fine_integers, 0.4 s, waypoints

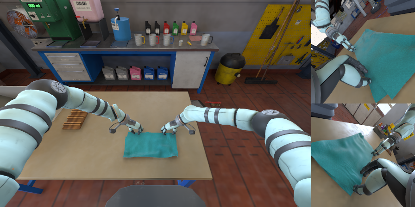R 447 -80 864, 0 1 -100, 0 100 1, 35, tips 13 16 104, 18 63 105, 3 64 105. L 451 117 863, 0 0 -100, 0 100 0, 14, tips 13 -26 105, 18 -52 106, 3 -53 105. Base. Head 0 45. Camera 86 0 1504, 69 0 -72, 0 -100 0
44659,-8025,86367,-24,31391,227,3530,1271,1602,10430,1754,6348,10535,343,6435,10460,45131,11683,86344,-31,-31410,-14,1382,1289,-2600,10487,1753,-5218,10568,330,-5266,10527,0,0,0,15,7848

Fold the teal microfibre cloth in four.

44677,-8000,86032,-31,31396,265,0,1400,3627,9997,1762,4750,10284,347,5345,10325,45152,11669,86243,-35,-31402,-17,1550,1339,-2525,10510,1853,-5418,10568,331,-5212,10499,1,-3,-1,11,7848
